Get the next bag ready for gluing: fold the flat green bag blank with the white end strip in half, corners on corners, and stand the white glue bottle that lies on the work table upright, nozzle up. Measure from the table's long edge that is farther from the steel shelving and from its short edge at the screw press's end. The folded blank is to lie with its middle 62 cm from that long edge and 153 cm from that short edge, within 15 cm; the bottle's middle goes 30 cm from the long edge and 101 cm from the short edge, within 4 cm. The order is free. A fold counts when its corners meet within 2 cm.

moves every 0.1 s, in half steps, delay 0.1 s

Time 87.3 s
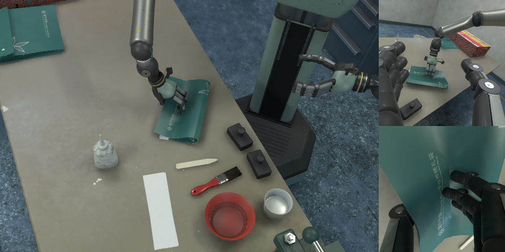C557 R504851503546588491587453483000t500490644i523521647m500508643r477522647e474738568 L596751469405507531528474592069t500530652i523443649m500443649r477443649e722769491

Lt500469487i500506499m500506499r500506499
Lt500470484i500506499m500506499r500506499
Lt500474482i500505499m500505499r500505499
Lt500480482i500505499m500505499r500505499
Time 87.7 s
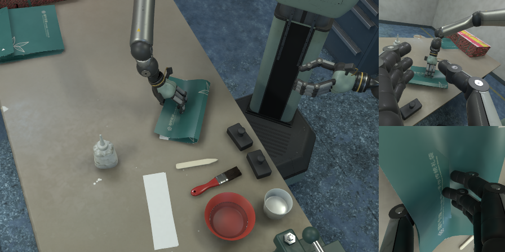C557 R504851503546588491587453483000t500490644i523521647m500508643r477522647e474738568 L596751469405507531528474592023t500492637i523451648m500451648r477451648e722769491

Lt500486483i500505499m500505499r500505499
Lt500491485
L500498502
hold
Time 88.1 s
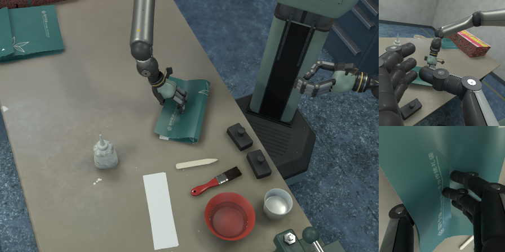C557 R504851503546588491587453483000t500490644i523521647m500508643r477522647e474738568 L596751469405507531528474592005t500478621i523455647m500455647r477455647e722769491

Lt500499495
Lt500500496
Lt500501497
Lt500501497
L500500502498500500500t500501497
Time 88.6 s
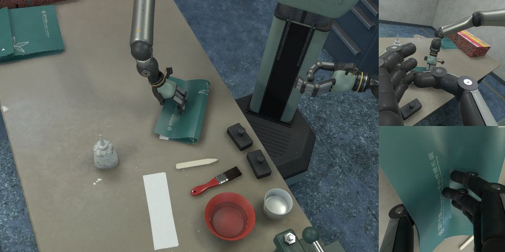C557 R504851503546588491586453483000t500490644i523521647m500508643r477522647e474738568 L596751469405507531528474592004t500477612i523456647m500456647r477456647e722769491

L498500500496500502500t500500496
L494502499492500503500
L492504497488500503500
L490504497484500504500
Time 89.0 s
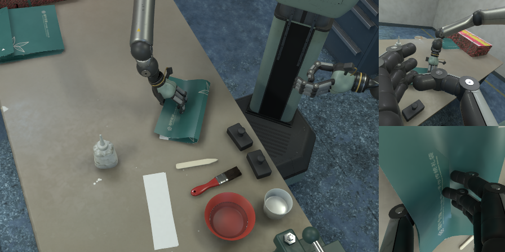C557 R504851503546588491587453483000t500490644i523521647m500508643r477522647e474738568 L595752468405507530528479594003t500477609i523456647m500456647r477456647e721770490

L488504497483500506500
L484506498481500506500t500500501
L481508496477500507500t500500501
L479508496473502509500t500500499
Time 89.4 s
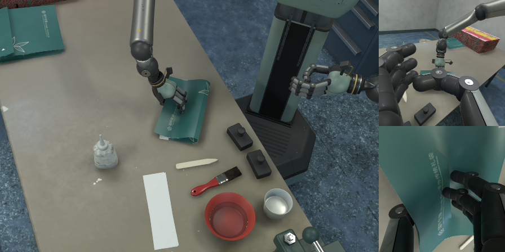C557 R504851503546588491587453483000t500490644i523521647m500508643r477522647e474738568 L591753468405506530529495595004t500477609i523456647m500456647r477456647e718771489

L475510495471502510500t500500498
L473512497467500510500
L471512497463500510500
L468514498461502511500
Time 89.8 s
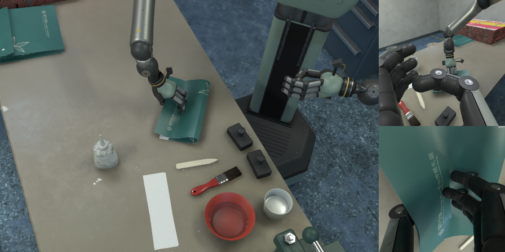C557 R504851503546588491587453483000t500490644i523521647m500508643r477522647e474738568 L585756467405506529530521593004t500477607i523456647m500456647r477456647e714773487

L464514498459502509500
L462516501457502509500
L462518503453504512500t500500501
L458520503451504512500
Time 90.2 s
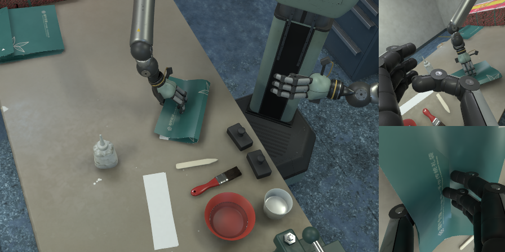C557 R504851503546588491586453483001t500490644i523521647m500508643r477522647e474738568 L577759467405507529529553580003t500477607i523456647m500456647r477456647e708775483

L456522505449504510500t500500502
L455522507445506511500t500500501
L453524510443506511500t500500499
L451526512441508511500t500500498
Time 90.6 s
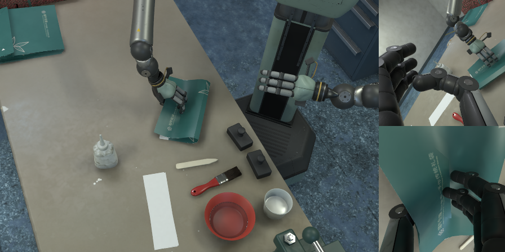C557 R504851503546588491586453483001t500490644i523521647m500508643r477522647e474738568 L566765468405510530525583551004t500477608i523456647m500456647r477456647e700776479

L452526516439510509500
L452528518437510510500
L452530520437512510500
L452530522435514510500
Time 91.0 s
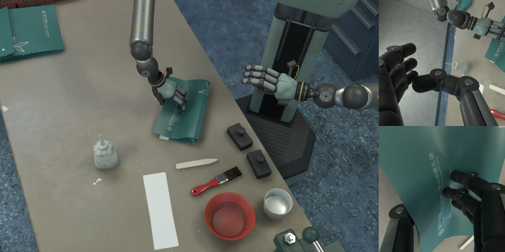C557 R504851503547588491586453483001t500490644i523521647m500508643r477522647e474738568 L555771472407517532520598505004t500477606i523456647m500456647r477456647e691776474

L452532522433516510500t500500501
L454534524433518510500
L457536525432520508500t500500502
L457536527430522508500t500500502
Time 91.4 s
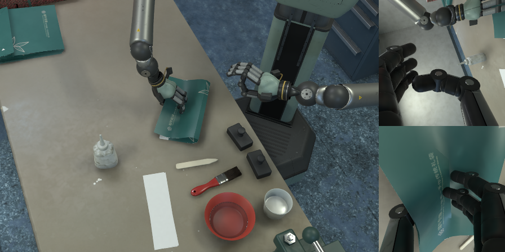C557 R504851503547588491586453483001t500490644i523521647m500509643r477522647e474738568 L545779477409526534508589454004t500477607i523456647m500456647r477456647e682775469

L461538527430524508500t500500501
L465540526430524508500t500500499
L467540524430526508500t500500498e458492487
L470540522432528508500
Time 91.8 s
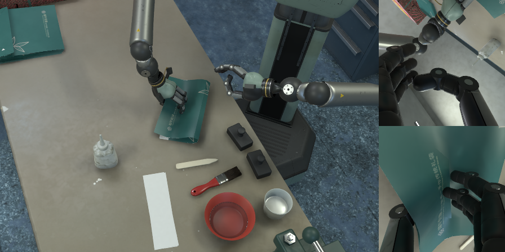C557 R504851503547588491586453483001t500490644i523521647m500509643r477522647e474738568 L536788483414537534490553416004t500477607i523456647m500456647r477456647e673772466

L473540523432530508500
L476540521434530506500
L480542517434532506500
L482540514436534506500t500500501e462484486
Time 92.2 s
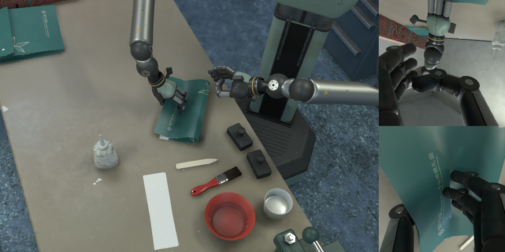C557 R504851503547588491586453483001t500490644i523521647m500509643r477522647e474738568 L531798487419549532466506406003t500477607i523456647m500456647r477456647e664769462

L485538512438534503500e463484490
L487538512440534503500t500500502e465482490
L489536507444532503500e467480490
L492536503446532502500e469482490
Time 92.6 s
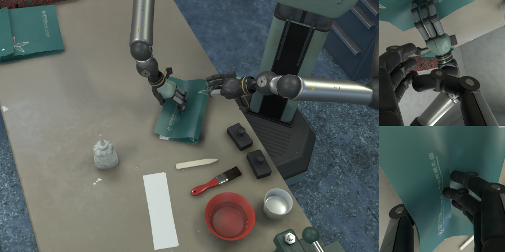C557 R504851503547588491586453483001t500490644i523521647m500509643r477522647e474738568 L527808489425561527442461429004t500477608i523456647m500456647r477456647e657765460

L494532503450532502500t500500499e471482491
L498532498452532500500t500500498e473482493
L498528498456530499500e473484493
L498526496458528499500e475484493
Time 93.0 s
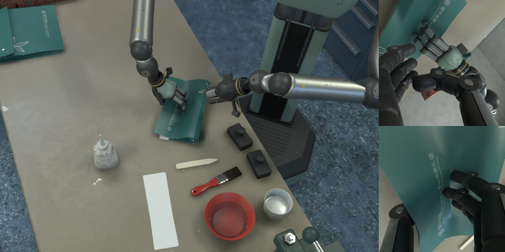C557 R504851503547588491586453483001t500490644i523521647m500509643r477522647e474738568 L526815489430568522430442458004t500477607i523456647m500456647r477456647e651761458

L500524496462526499500e477484495
L499520494466524500500e481484496
L501520492470522500500t500500501e484488498
L501516492471520497500e484490498
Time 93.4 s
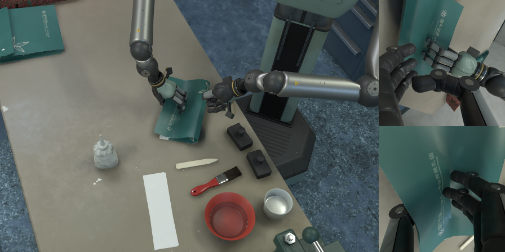C557 R504851503547588491586453483001t500490644i523521647m500509643r477522647e474738568 L526821487434574515425434492003t500477607i523456647m500456647r477456647e647758457

L503512496477518497500t500500502
L503512496480516498500
L501508494484512500500
L502506496488508499500t500500499
